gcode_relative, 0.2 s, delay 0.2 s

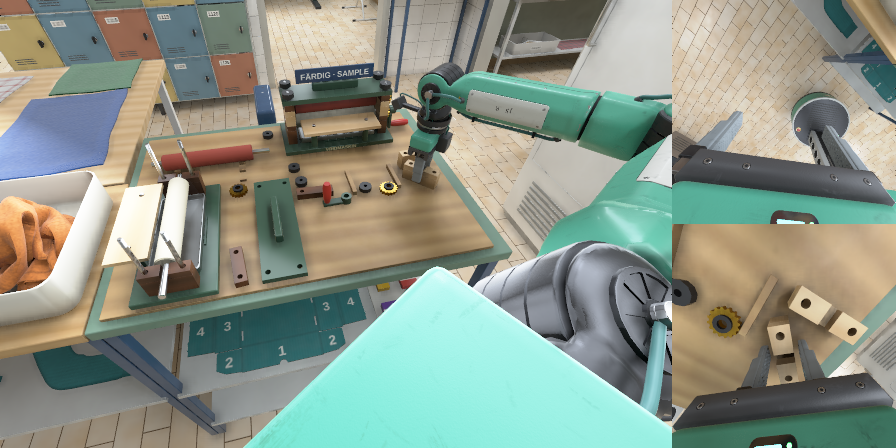R 425 -639 38, 0 -1 -100, 22 -98 1, 38. L 442 454 300, 0 0 -100, 0 -100 0, 110. Base. Head -44 47. Camera 110 -55 534, 49 -47 -73, -69 -72 0

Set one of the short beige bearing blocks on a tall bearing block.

T1 G91 G1 X0.3 Y3.5 Z8.4 A0.0 B0.1 C0.2 S0.3
